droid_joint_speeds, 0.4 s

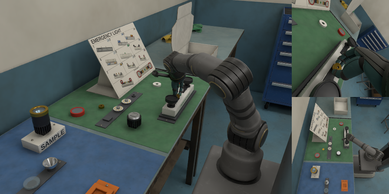R joints 106 -34 73 121 2 49 59, 368 -189 846, 0 0 -100, 2 -100 0, 18, tips 14 25 104, 20 55 105, 5 56 105. Torso joints 352. Base. Camera 59 757 1357, 38 -80 -47, -90 -44 1

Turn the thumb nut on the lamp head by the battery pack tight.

[-0.32, 0.21, -0.22, 0.21, -0.14, -0.34, -0.30, 0.77, -0.007, -0.032, 0.010, 0.002, 0.019, 0.005, 0.003, 0.022, 0.008, 0.000, 0.000, 0.000, 0.000]
